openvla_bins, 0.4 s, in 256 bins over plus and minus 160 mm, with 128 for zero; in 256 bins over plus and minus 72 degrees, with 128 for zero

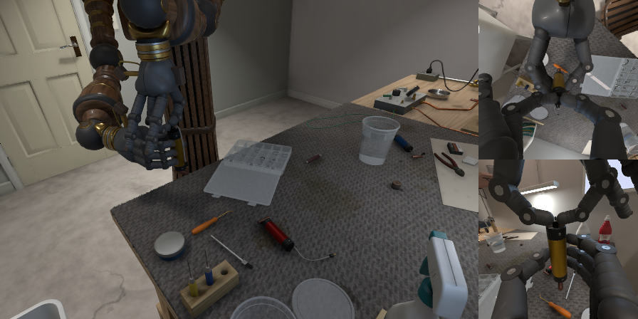R -143 -25 607, 94 15 -31, -34 51 -79, 22, tips 0 -20 144, 23 19 146, 0 19 146, -23 19 146. L -148 -64 582, 4 84 53, 35 -51 78, 2, tips 0 12 128, 23 -99 132, 0 -8 130, -23 -99 132. Camera 543, -4 -85 -53

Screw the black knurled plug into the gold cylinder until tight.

128 128 128 128 128 128 14 128 128 128 128 128 128 128 128 128 128 128 128 128 128 128 130 166 152 0 128 127 127 128 134 132 128 130 126 128 134 132
